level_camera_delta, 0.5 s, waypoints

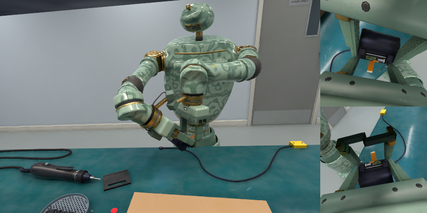R 56 278 522, 69 64 33, 44 -1 -90, 72. L 80 294 534, -6 100 -2, -45 -1 89, 68. Camera 392, -2 31 95, 100 6 0

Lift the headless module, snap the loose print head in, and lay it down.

R501500500500500500490 L495482498500499500490
